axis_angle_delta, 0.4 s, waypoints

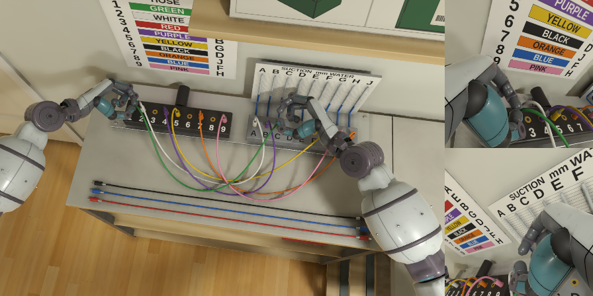R 938 -78 144, -1 92 -39, 100 1 0, 3, tips 24 42 133, 27 76 135, 9 54 93. L 930 332 85, 1 -80 -60, -100 -2 1, 0, tips 23 -49 134, 27 -67 136, 9 -55 85. Base. Camera 478 -9 1094, 34 6 -94, 16 -99 -1

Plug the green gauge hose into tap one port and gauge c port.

right position: 0.0 0.0 0.0; rotation: -0.98 -0.15 0.15 0.3; thumb: 0.0 -0.1 -0.1; index: 0.0 0.1 0.0; middle: 0.0 0.0 0.0
left position: 0.2 -0.2 -0.8; rotation: -0.99 0.13 -0.09 0.5; thumb: 0.2 -0.5 -0.2; index: 0.1 0.5 -0.2; middle: 0.0 0.0 0.0
base: 0.0 0.0 0.0
